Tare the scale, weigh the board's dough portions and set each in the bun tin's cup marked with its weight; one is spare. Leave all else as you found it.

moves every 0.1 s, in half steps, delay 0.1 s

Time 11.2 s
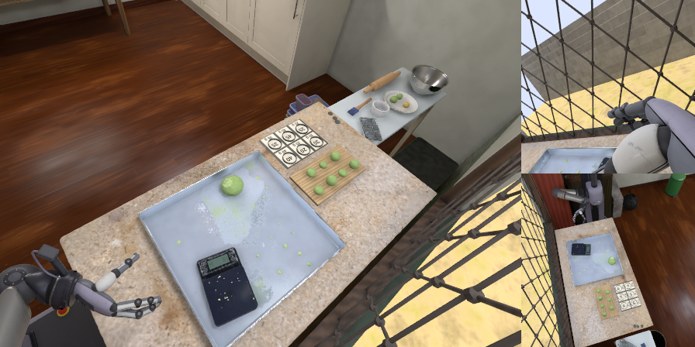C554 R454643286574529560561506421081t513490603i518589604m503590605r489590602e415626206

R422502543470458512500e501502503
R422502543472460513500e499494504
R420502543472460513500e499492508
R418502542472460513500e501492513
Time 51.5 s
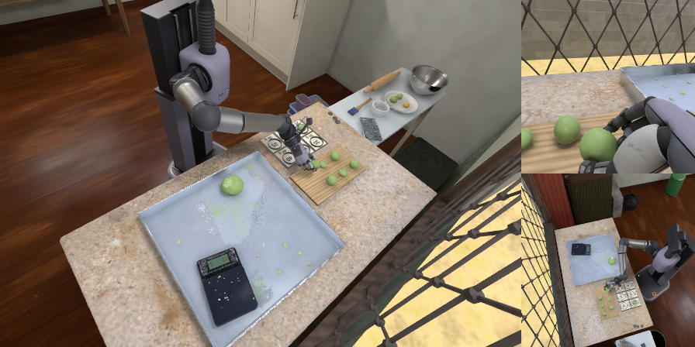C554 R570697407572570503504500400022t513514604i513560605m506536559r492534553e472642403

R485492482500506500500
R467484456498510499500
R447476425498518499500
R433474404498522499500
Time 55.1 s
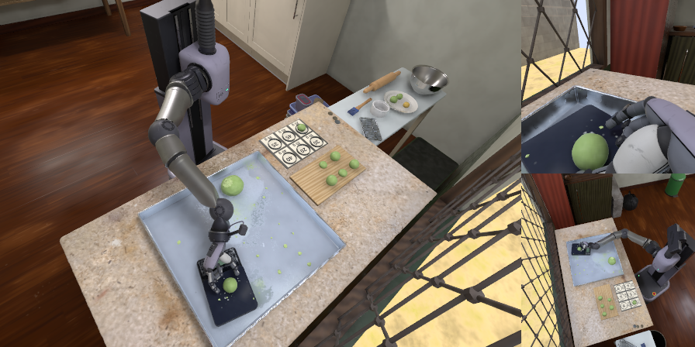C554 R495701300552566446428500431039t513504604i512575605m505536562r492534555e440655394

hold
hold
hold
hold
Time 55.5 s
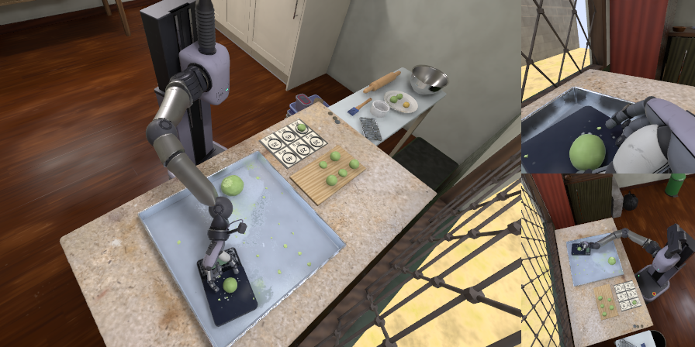C554 R494700300552566446428500431039t513504604i512575605m505536562r492534555e439655395

hold
R499496502
R499494502
hold
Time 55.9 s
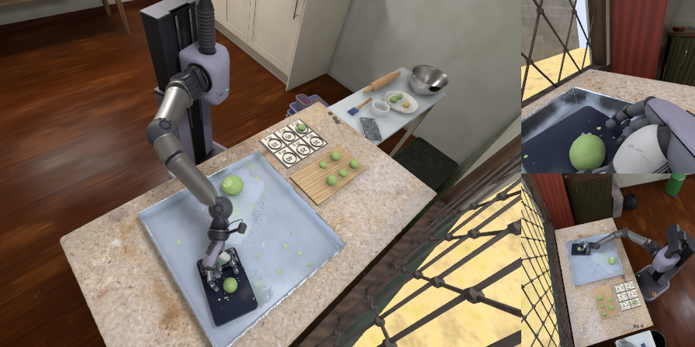C554 R494700300552566446428500431039t513504604i512575605m505536562r492534555e439655395

hold
hold
hold
hold
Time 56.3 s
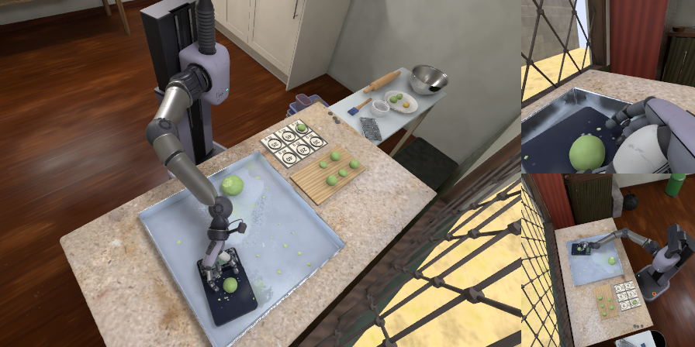C554 R494699300552566446428500431039t513504604i512575605m505536562r492534555e439655395

hold
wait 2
R504506495
R510514491
R514520486
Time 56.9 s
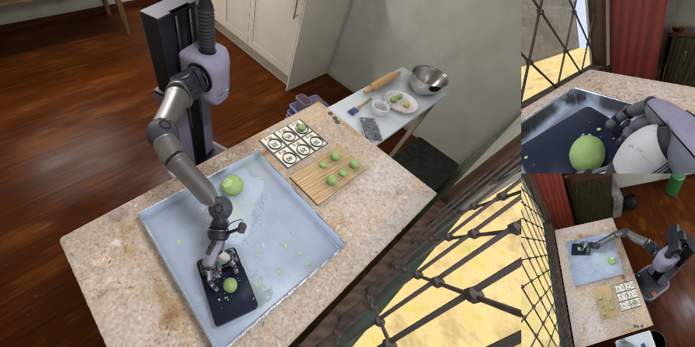C554 R494700300552566446428500431039t513504604i512575605m505536562r492534555e439655395

R515520489t500504500i500494500
R512514492t500512500i500486500
R507508494t500512500
Rt500510500i500495500
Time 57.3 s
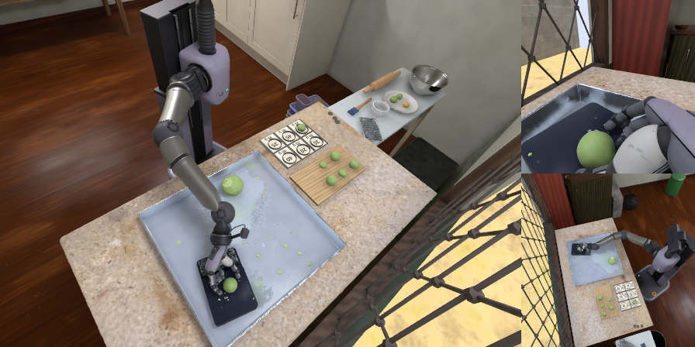C554 R497703298552566446428500431032t513508605i512569605m505536562r492534555e444656394

Rt500502500i500497500
Rt500501500
R499494502t500503500
R499472502t500503500m500500499
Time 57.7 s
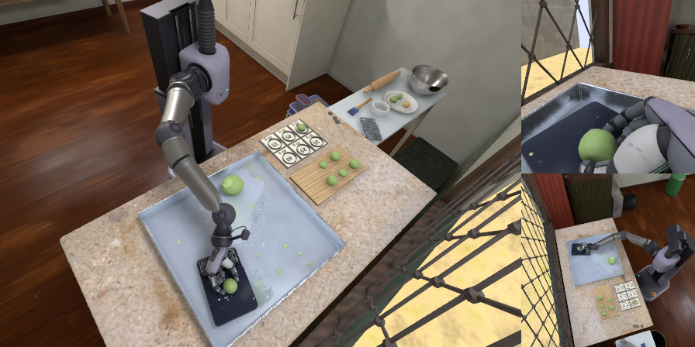C554 R497704297552566446428500431023t513514605i512563605m505536562r492534555e445656394

R499446502i500497500r500500499
R501428503t500503499m501500498r500500498
R500428504
R501448503t500503500i500497500
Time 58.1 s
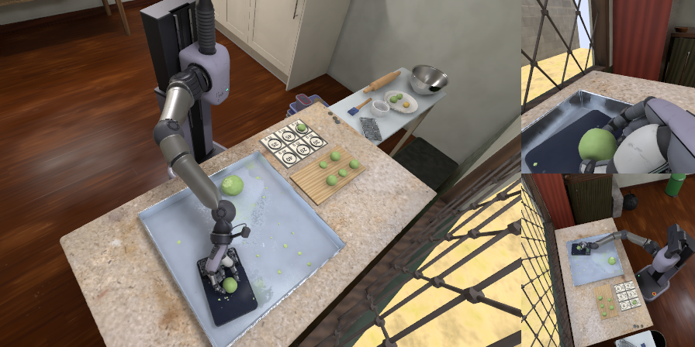C554 R497697297552566446428500431021t513515605i512562605m505536561r492534554e444654394

Rt500503500m500500499r500500499
hold
Rt500504499i500496499
hold
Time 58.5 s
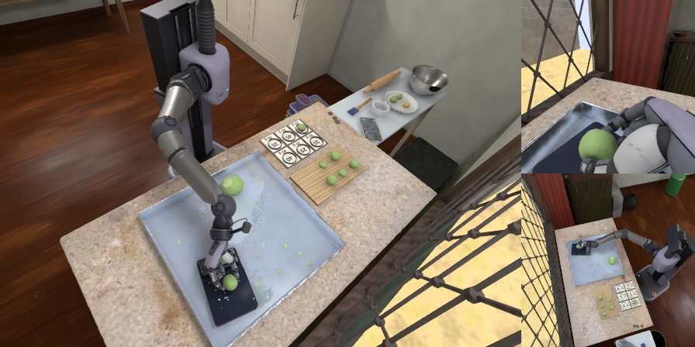C554 R497691297552566446428500431020t513516605i512562606m506536559r492534553e443652395

hold
Rt500503500i501497500
R503496510500498500500
R514496531500494500500
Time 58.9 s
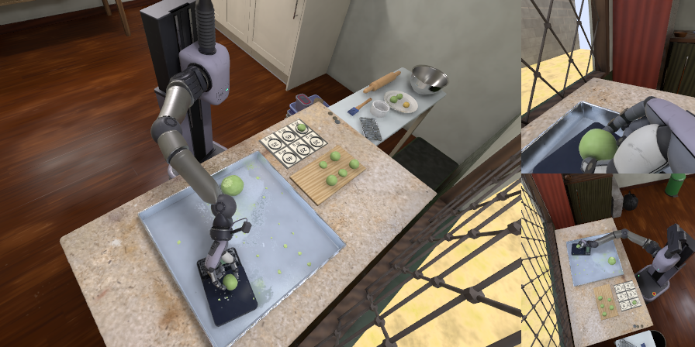C554 R497691297552566446428500431018t513517604i512560605m506536559r492534553e443652395

R529496560500488500500
R543494589500480500500
R557494611500476500500
R562494624499472502500t500502500i500498500
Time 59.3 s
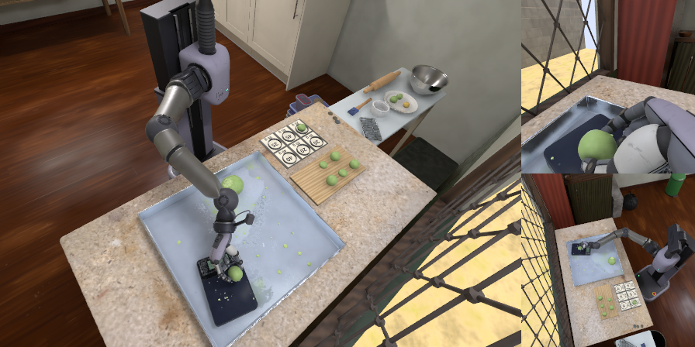C554 R501691305555566449432500427018t512517605i513561605m506536559r492534553e438651395

R567494630499472502500m500500501r500500501
R568496632499470502500
R568496632500470500500
R568496632502470501500
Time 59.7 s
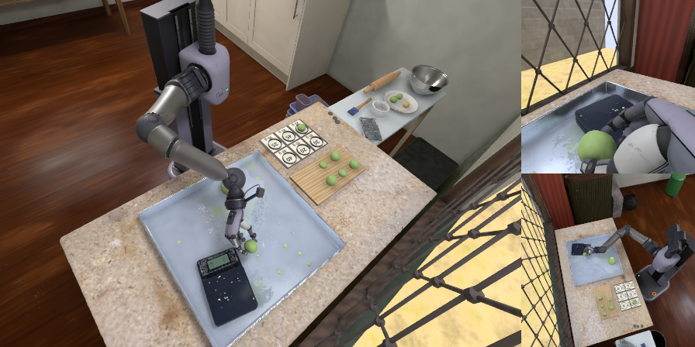C554 R511690325561566457444499417019t512517605i513561606m506536560r492534553e431652396

R567498630502470501500e496502500
R567498630501470503500m500500501
R567500630501470503500r500500501
R567498630499470502500
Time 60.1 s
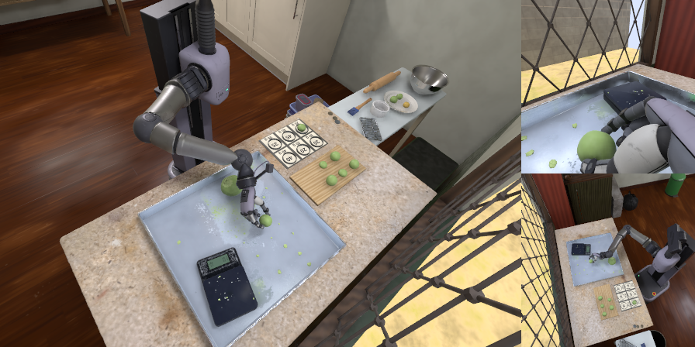C554 R522690346567567468458499409019t512517605i513561606m506536560r492534554e430652396

R568498630500470500500
R568498630502470501500
R568500630501470503500
R567500630501472503500
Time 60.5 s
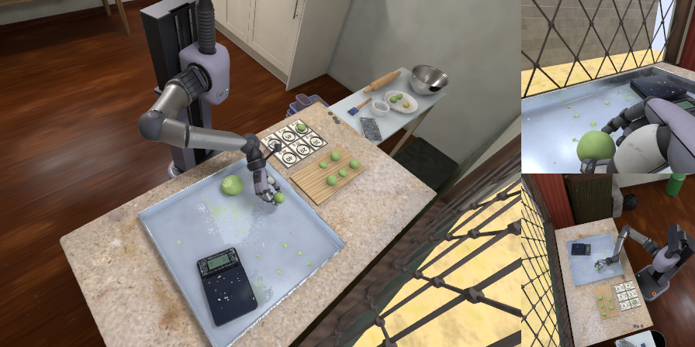C554 R534690367571567480474499404019t512517605i513561606m506536561r492534554e435648396

R567498630501472503500e561472504
R567498630502470501500e568478506
R567498630501470503500
R568498630500470500500
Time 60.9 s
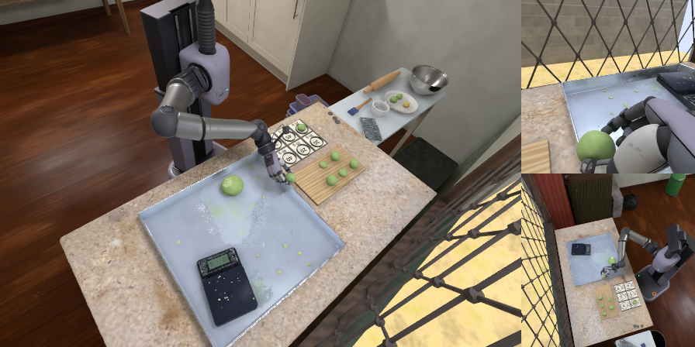C554 R545690388572568491489499401019t512517605i513561606m506536561r492534554e445643397

R568500632499470502500
R568500630500470500500
R568500630502470501500
R567504630501472503500e590488534
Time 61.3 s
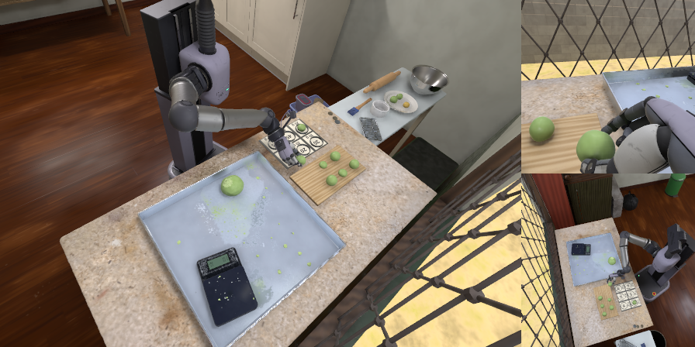C554 R556690409572569503506499400019t512517605i513561606m506536561r492534554e459639400

R567508630501472503500
R567516630499472502500
R567522628500470500500
R568534626500472500500
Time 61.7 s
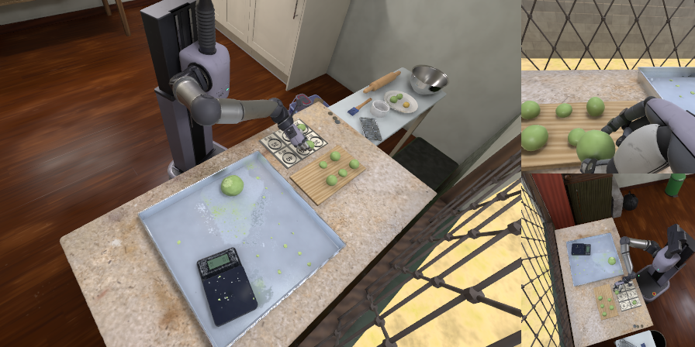C554 R567692430570570515521499402019t512517605i513561606m506536561r492534554e474637406

R565546616502474501500
R559566593502480501500
R550576566e567552538
R532572535500494500500e547552524
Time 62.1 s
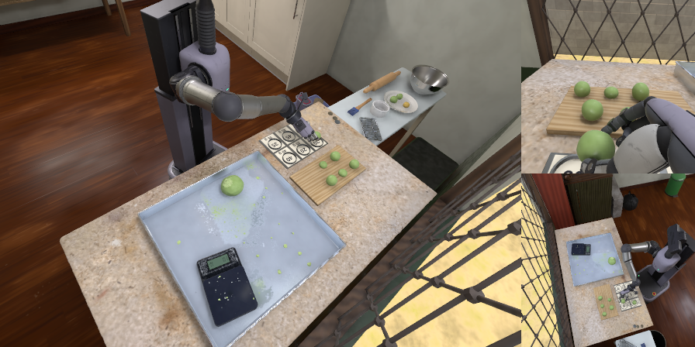C554 R578699449567570525535500406019t512517605i513561606m506536561r492534554e489640414

R517556517
R504534506t500499500i500501500
R501518503t500494500i500506500m500501501r500500501
Rt500492500i500508500
